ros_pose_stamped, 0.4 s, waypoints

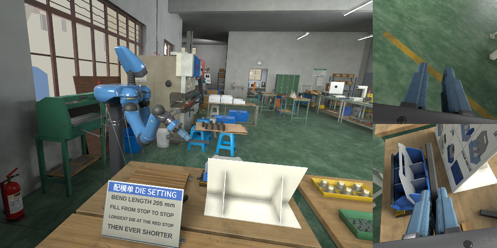R 565 -705 1151, 78 -14 -61, -18 -98 0, 11. L 355 556 935, 67 31 -68, 42 -91 0, 23. Base. Camera 610 -1821 1484, -5 97 -22, 100 6 4
right_pose: {position: {x: 0.5647, y: -0.7050, z: 1.1512}, orientation: {x: 0.895, y: -0.079, z: 0.438, w: 0.039}}
right_gripper: {position: 0.0111}
left_pose: {position: {x: 0.3552, y: 0.5558, z: 0.9351}, orientation: {x: -0.894, y: -0.199, z: -0.392, w: 0.086}}
left_gripper: {position: 0.0228}
base: {forward: 0.0000, left: 0.0000, turn_left: 0.000}

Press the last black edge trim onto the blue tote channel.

right_pose: {position: {x: 0.5650, y: -0.7042, z: 1.1516}, orientation: {x: 0.895, y: -0.079, z: 0.438, w: 0.040}}
right_gripper: {position: 0.0001}
left_pose: {position: {x: 0.3555, y: 0.5565, z: 0.9345}, orientation: {x: -0.894, y: -0.199, z: -0.392, w: 0.086}}
base: {forward: 0.0699, left: -0.0159, turn_left: 0.031}
